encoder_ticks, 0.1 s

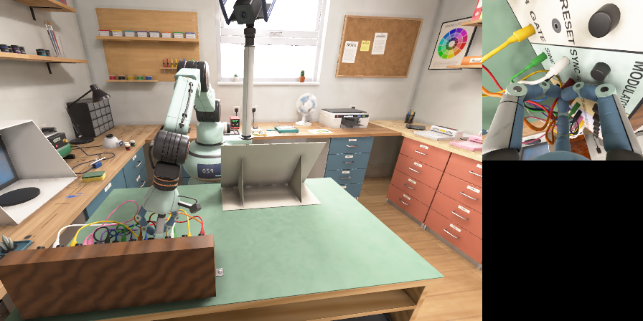R joints 8 52 65 -17 53 49, 646 -150 929, 7 -26 -96, 68 -70 23, 2, tips 0 -10 131, 5 3 128, -8 6 132. Torso joints 307. Base. Camera 1140 12 1339, -92 13 -38, 13 99 1
2134,2641,2787,1853,2649,2607,2,0,-10,131,5,3,128,-8,6,132,307,0,0,2048

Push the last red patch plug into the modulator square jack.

2134,2641,2786,1852,2650,2609,26,0,-22,133,18,10,133,-19,11,133,307,0,0,2048
